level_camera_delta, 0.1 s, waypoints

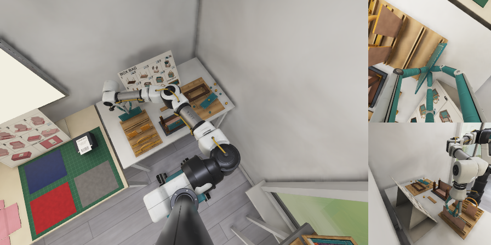R -403 1044 487, 1 100 -3, -50 3 87, 4, tips 0 -8 199, 8 4 200, -8 5 199. Base. Camera 1148, 0 93 36, 100 0 0

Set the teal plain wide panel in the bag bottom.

R500465499500500500496t500510496i496492498m505492497 B500500500
